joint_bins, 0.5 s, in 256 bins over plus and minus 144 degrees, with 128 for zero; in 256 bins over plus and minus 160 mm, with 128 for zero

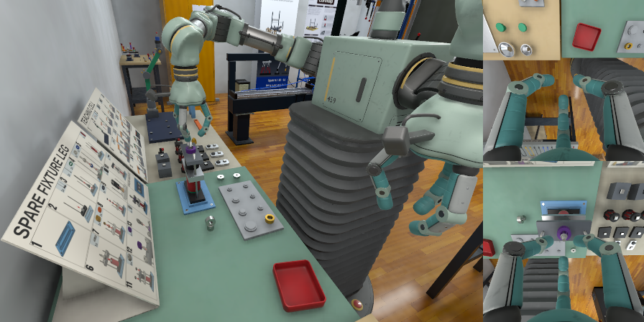R joints 108 27 -106 93 -104 98 -26, 520 -125 229, -1 0 -100, -51 -86 1, 37, tips 0 -27 146, 23 13 147, -23 13 146. L joints 137 75 -115 127 -111 123 -52, 328 367 302, -1 -1 -100, 49 -87 0, 36, tips 0 26 146, 22 -13 147, -22 -13 147. Torso joints 360. Base. Camera 630 490 505, -35 -79 -51, -92 38 4

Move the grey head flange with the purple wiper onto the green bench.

125 128 127 128 126 125 130 68 128 128 128 128 128 128 128 128 128 128 128 128 128 128 128 128 65 128 128 128 128 128 128 128 128 128 128 128 128 128
